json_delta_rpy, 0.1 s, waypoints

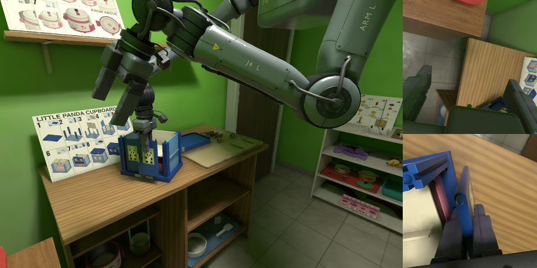R 474 -209 171, 0 0 -100, 47 89 0, 14. L 524 127 410, 49 -11 -86, 47 -80 37, 94. Base. Camera 424 587 500, -20 -92 -33, -98 21 2

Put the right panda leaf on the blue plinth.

{"right": {"position": {"x": -9.3, "y": -17.8, "z": -2.0}, "rotation": {"roll": 0.1, "pitch": 0.1, "yaw": 0.5}, "grip": 0.00}, "left": {"position": {"x": -0.1, "y": 0.1, "z": -0.5}, "rotation": {"roll": 0.1, "pitch": 0.5, "yaw": -0.6}}, "base": {"forward": -0.2, "left": -0.2, "turn_left": 0.0}}
